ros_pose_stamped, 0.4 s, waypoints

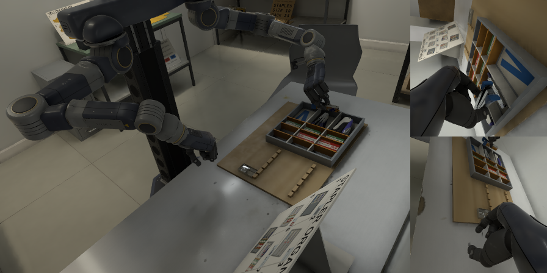R 420 -200 832, 0 0 -100, 50 86 0, 14, tips 15 26 124, 15 68 125, 6 43 74, -10 40 66, -21 39 60. L 574 256 827, 64 -2 -77, 3 100 0, 9, tips 15 -31 124, 15 -65 126, 7 -43 70, -10 -41 62, -22 -40 56. Base. Camera 908 -581 1397, -61 50 -61, 72 68 -16
right_pose: {position: {x: 0.4200, y: -0.2005, z: 0.8319}, orientation: {x: 0.261, y: 0.965, z: -0.002, w: 0.002}}
right_gripper: {position: 0.0144}
right_thumb: {thumb_x: 0.0153, thumb_y: 0.0260, thumb_z: 0.1240}
right_index: {index_x: 0.0153, index_y: 0.0678, index_z: 0.1252}
right_middle: {middle_x: 0.0062, middle_y: 0.0430, middle_z: 0.0737}
right_ring: {ring_x: -0.0097, ring_y: 0.0401, ring_z: 0.0659}
right_little: {little_x: -0.0209, little_y: 0.0386, little_z: 0.0596}
left_pose: {position: {x: 0.5744, y: 0.2559, z: 0.8269}, orientation: {x: 0.014, y: 0.940, z: -0.005, w: 0.340}}
left_gripper: {position: 0.0085}
left_thumb: {thumb_x: 0.0150, thumb_y: -0.0306, thumb_z: 0.1241}
left_index: {index_x: 0.0149, index_y: -0.0649, index_z: 0.1256}
left_middle: {middle_x: 0.0067, middle_y: -0.0434, middle_z: 0.0698}
left_ring: {ring_x: -0.0096, ring_y: -0.0411, ring_z: 0.0620}
left_little: {little_x: -0.0216, little_y: -0.0400, little_z: 0.0563}
base: {forward: 0.0000, left: 0.0000, turn_left: 0.000}

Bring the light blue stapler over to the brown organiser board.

right_pose: {position: {x: 0.4199, y: -0.2006, z: 0.8314}, orientation: {x: 0.261, y: 0.965, z: -0.002, w: 0.002}}
right_gripper: {position: 0.0143}
right_thumb: {thumb_x: 0.0159, thumb_y: 0.0256, thumb_z: 0.1240}
right_index: {index_x: 0.0152, index_y: 0.0672, index_z: 0.1251}
right_middle: {middle_x: 0.0061, middle_y: 0.0433, middle_z: 0.0735}
right_ring: {ring_x: -0.0097, ring_y: 0.0400, ring_z: 0.0659}
right_little: {little_x: -0.0210, little_y: 0.0387, little_z: 0.0590}
left_pose: {position: {x: 0.5125, y: 0.1091, z: 0.8267}, orientation: {x: 0.035, y: 0.940, z: -0.011, w: 0.340}}
left_gripper: {position: 0.0000}
left_thumb: {thumb_x: 0.0151, thumb_y: -0.0334, thumb_z: 0.1234}
left_index: {index_x: 0.0153, index_y: -0.0618, index_z: 0.1247}
left_middle: {middle_x: 0.0066, middle_y: -0.0434, middle_z: 0.0698}
left_ring: {ring_x: -0.0097, ring_y: -0.0407, ring_z: 0.0620}
left_little: {little_x: -0.0212, little_y: -0.0400, little_z: 0.0569}
base: {forward: 0.0000, left: -0.0001, turn_left: 0.000}
